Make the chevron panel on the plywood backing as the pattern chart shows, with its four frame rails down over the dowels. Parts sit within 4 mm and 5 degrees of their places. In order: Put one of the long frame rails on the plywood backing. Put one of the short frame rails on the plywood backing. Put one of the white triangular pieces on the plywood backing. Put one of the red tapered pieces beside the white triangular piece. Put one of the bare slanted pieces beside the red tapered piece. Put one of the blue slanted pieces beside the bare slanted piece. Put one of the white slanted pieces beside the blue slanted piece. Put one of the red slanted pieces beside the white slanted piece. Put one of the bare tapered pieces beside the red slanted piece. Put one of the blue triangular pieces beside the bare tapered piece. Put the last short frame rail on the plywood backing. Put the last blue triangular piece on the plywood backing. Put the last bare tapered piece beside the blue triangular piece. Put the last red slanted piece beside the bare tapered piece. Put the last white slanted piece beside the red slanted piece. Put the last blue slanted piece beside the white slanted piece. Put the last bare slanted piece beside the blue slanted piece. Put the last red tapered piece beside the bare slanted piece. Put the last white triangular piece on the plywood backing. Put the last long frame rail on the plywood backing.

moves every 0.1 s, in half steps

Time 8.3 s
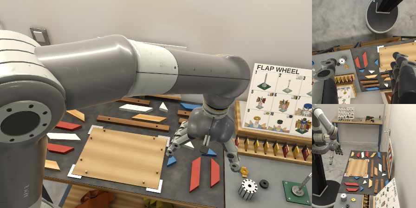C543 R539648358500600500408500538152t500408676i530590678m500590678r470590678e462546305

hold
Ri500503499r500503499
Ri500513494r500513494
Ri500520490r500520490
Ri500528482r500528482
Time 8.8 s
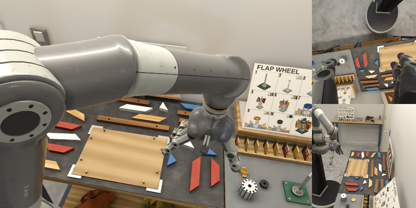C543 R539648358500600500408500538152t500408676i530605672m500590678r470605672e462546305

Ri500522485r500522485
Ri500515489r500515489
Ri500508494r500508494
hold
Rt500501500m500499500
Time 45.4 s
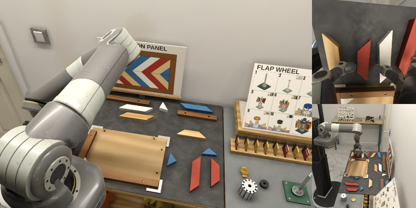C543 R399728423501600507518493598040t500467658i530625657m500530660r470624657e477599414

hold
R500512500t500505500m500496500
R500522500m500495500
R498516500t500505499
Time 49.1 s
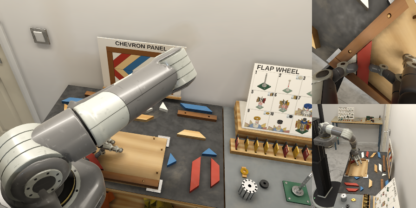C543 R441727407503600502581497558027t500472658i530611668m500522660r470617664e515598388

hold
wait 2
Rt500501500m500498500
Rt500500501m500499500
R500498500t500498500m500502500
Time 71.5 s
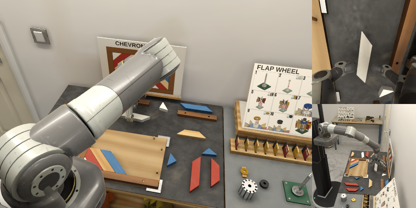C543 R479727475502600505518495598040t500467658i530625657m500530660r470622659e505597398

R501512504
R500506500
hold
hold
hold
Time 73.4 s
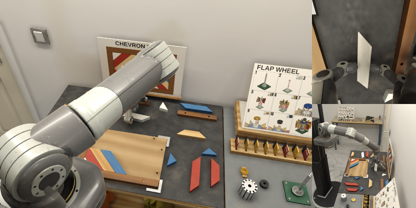C543 R479731475501600507526493596030t500472658i530625657m500526660r470621660e504600399

Rm500495500
Rt500502500m500495500
Rt500498500m500499500
Rt500500499i500496504m500497499r500502499
Ri500493506r500499501
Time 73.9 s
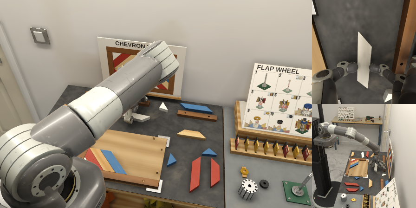C543 R479731475501600507526493596027t500473658i530624658m500523660r470621660e504600399

Rt500502499i500493506m500496499r500498502
Ri500495504r500496503
Ri500495504
Rr500497502
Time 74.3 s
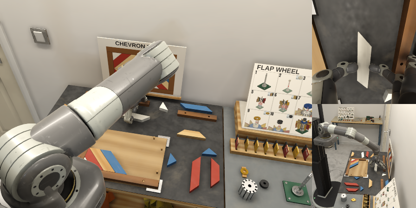C543 R479731475501600507526493596027t500473658i530617663m500523660r470617663e504600399

R500496500i500496503r500496503
R500472500r500495504
R499444494500502500500e511462485
R499434457500510500500e524438468
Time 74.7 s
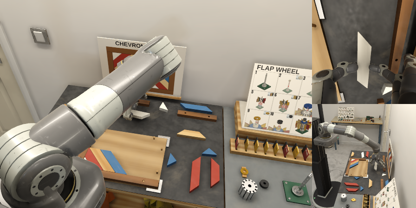C543 R478723474502600507528493596027t500473658i530614666m500523661r470613667e505595397

R498440415498518500500i500498501m500497498r500499500e533422452
R496462386498528500500e533430446
R495488374496536501500
R495500370497540503500i500498501r500499501
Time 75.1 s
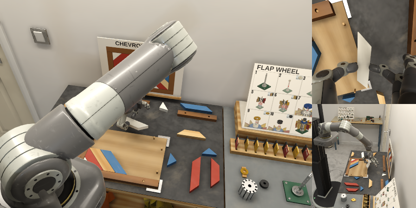C543 R478716452503600506546494589027t500473658i530612667m500523660r470612667e512579386

R495500370497542503500e526460449
R494502368497542503500e526470449
R495502370497540503500e524474450
R494506378497534503500e524484452
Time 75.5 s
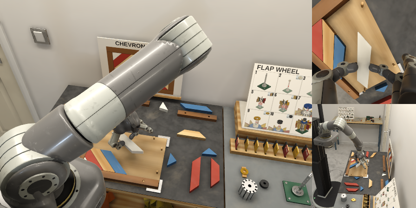C543 R476716419503600504574496567027t500473658i530610668m500523660r470611668e518571374

R495512391497528503500e526496458
R497518419496518501500e521510473
R498522453498510500500e514518489
R498522480
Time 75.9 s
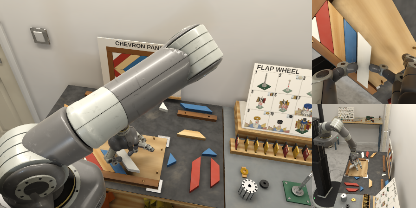C543 R476721404502600502582497557027t500473658i530610668m500523660r470611668e522572367

R499514494
R500506500498500500500
R500502500
hold
hold
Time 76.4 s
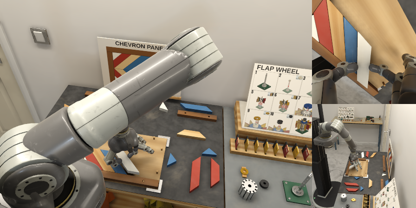C543 R475722404502600502582498557027t500473658i530610668m500523660r470611668e523574368

R500508500
R500518500
R500520500
R500516500
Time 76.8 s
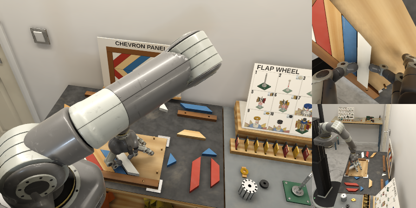C543 R476725404502600501582498557027t500473658i530610668m500523660r470611668e523577369

R498512498
R497510497
hold
R500502498
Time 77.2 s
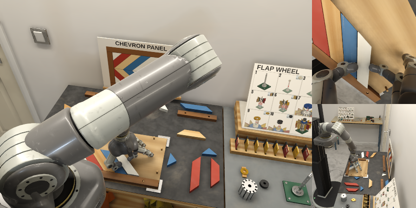C543 R475727403502600502582498558027t500473658i530610668m500523660r470611668e524579370

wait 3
Rt500501499m500498499
Rt500501500m500499500
R500498500t500498500m500502500
Rt500497500m500503500
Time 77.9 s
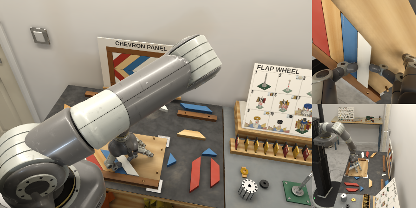C543 R475727403502600502582498557027t500473658i530610668m500523660r470611668e524579370

Rt500496500i500501499m500505500r500501499
Rt500498500i500508495r500507495
Ri500511492r500510492
Ri500511492r500511492
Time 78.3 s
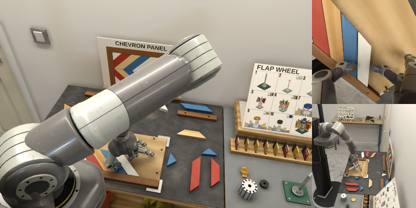C543 R475727403502600502582498557034t500470658i530615665m500527660r470614666e524579370

R494488501i500507494r500508493
R487466507t500501500
R466456524500494500500i500502498
R432464547500484500500r500502499
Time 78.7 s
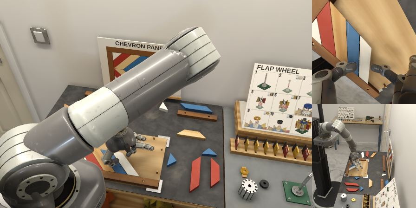C543 R471721405502600502581497559034t500470658i530623658m500528660r470623658e521574371

R408480565500478500500i500501499
R399494571498474498500i500501499
R398498569498472500500
R399498571500470500500e434528575
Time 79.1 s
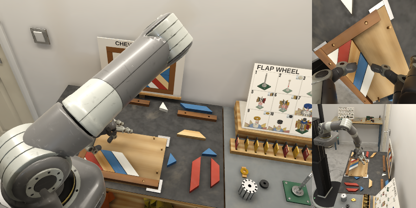C543 R450719421502600501568498573034t500470658i530624657m500528660r470625657e508576389

R401500570502468500500
R398500569500468502500
R398500569500468502500
R399498571502468500500e423528553
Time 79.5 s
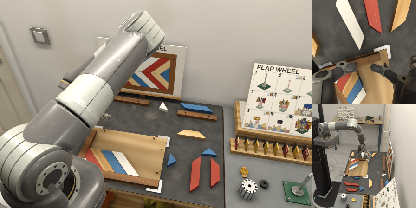C543 R427719436501600501548498588034t500470658i530625657m500528660r470625657e491582404

R401500570502470500500
R400502569500474500500
R406510565500478502500
R416522557502482502500e429544532
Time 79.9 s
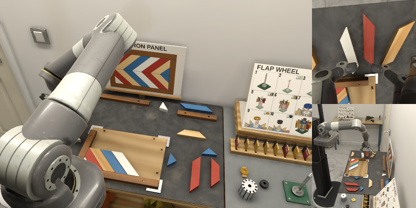C543 R405720452501600501528499596034t500470658i530625657m500528660r470625657e472589414

R441532541502486500500e447544522
R470534523e468536513
R490530508
R498518502502500502500
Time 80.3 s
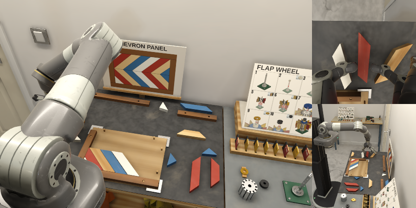C543 R396727458501600501522499598034t500470658i530625657m500528660r470625657e463598418

R502508502
R502502502
hold
hold
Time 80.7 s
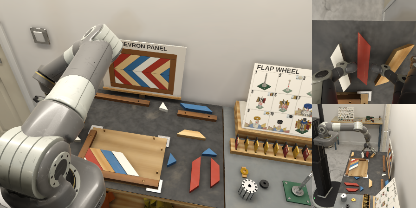C543 R396728458501600502522498598034t500470658i530625657m500528660r470625657e463599418

R502508500
R502516500
R502516498
R502510498
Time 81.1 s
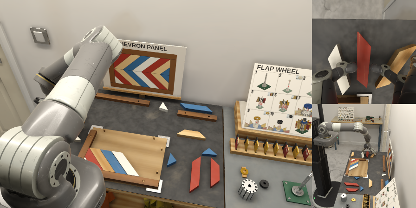C543 R396731458501600502522498598034t500470658i530625657m500528660r470625657e463600418

hold
R500502500
hold
hold
Rt500504500m500495500
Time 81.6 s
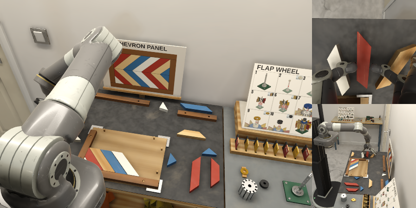C543 R396731458501600502522498598034t500470658i530625657m500528660r470625657e463601418

Rt500505500
Rm500495500
Rt500501500m500495500
Rt500500499i500498502m500497498r500498501
Ri500494505m500497498r500495504
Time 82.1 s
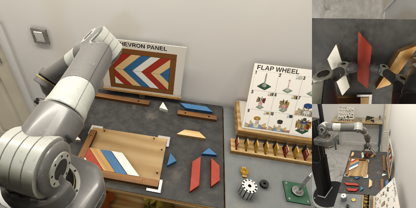C543 R396731458501600502522498598027t500473658i530625657m500523661r470624658e463601418

Rt500502499i500493506m500496498r500493506
Ri500492506m500497499r500494505
Ri500492506r500493506
hold
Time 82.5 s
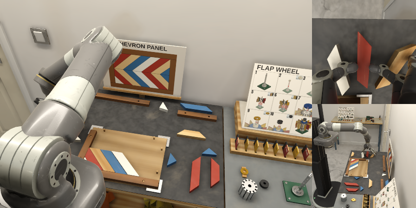C543 R396731458501600503522497598027t500473658i530619661m500523660r470617664e463600418

Ri500493505r500495503
Ri500493505r500499501
hold
R500502498498500500500r500498501
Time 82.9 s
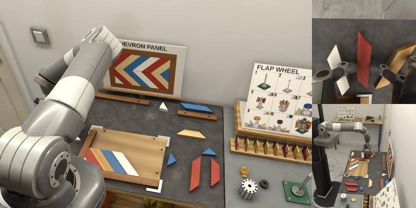C543 R396731458501600503522497598027t500473658i530618662m500523660r470614666e463600418

Rt500502499r500502499
R500484500498500500500
R502456500r500499500
R522438487498504500500i500495503r500499501e534454487
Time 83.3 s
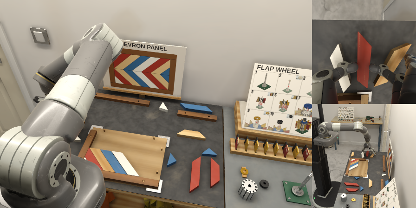C543 R396726458500600503522497598027t500473658i530613666m500523660r470615665e464597418

R554434466498510500500e562442474
R584452451500514500500r500498501e578442465
R600478440500520500500r500502499e581456460
R607494434498524500500e583468456
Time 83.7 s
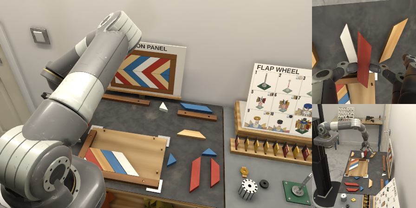C543 R413716448500600504533497594027t500473658i530610667m500523660r470612667e480585410

R608500434498526500500r500499500e583470449
R608500434498528500500r500499500e580472444
R607500434498528498500e575474441
R608500434498528498500r500498501e572474435
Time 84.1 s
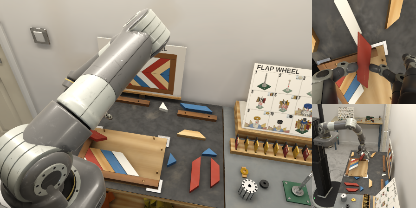C543 R437716433501600503552497585027t500473658i530610667m500523660r470612666e499578397

R608500434500530500500e572474427
R607500434500530500500e568476424
R607500434498528498500e561476421
R607500434498526498500e556478416
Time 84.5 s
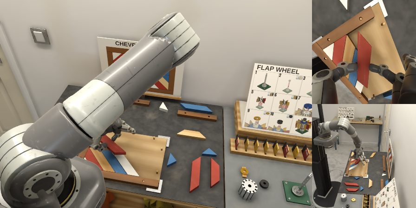C543 R461716418501600503570497571027t500473658i530610667m500523660r470610668e514573380

R607502434500524498500
R597506438500520500500
R587512447498516500500
R561516462498510498500
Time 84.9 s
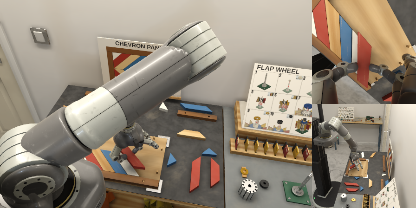C543 R483718404502600502580497560027t500473658i530610667m500523660r470610668e524569362

R535520480500506498500
R514520491
R503514497
R500506500
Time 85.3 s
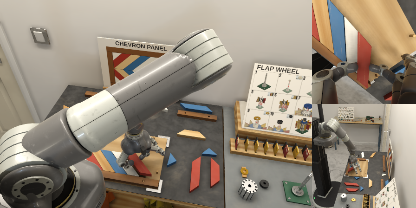C543 R488722401502600502582497557027t500473658i530610667m500523660r470610668e526571360

R500502500
hold
hold
hold
R498510500
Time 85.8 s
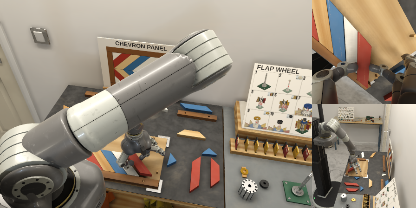C543 R488722401502600502582497557027t500473658i530610667m500523660r470610668e526571360

R498520500
R500520500500502502500
R502516500
R500512498500500500500
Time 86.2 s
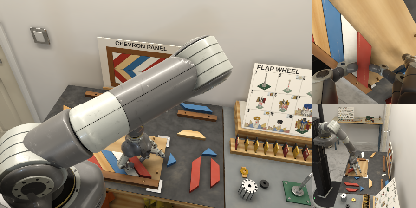C543 R488726401502600502582498557027t500473658i530610667m500523660r470610668e527576361

R498508498
R498504498
R499502496
hold
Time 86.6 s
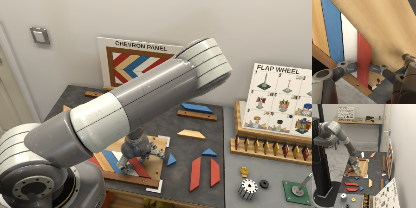C543 R487727401502600502582497557027t500473658i530610667m500523660r470610668e527577362

hold
hold
Rt500501499m500499500
Rt500500501m500499500
Rt500498500m500502500
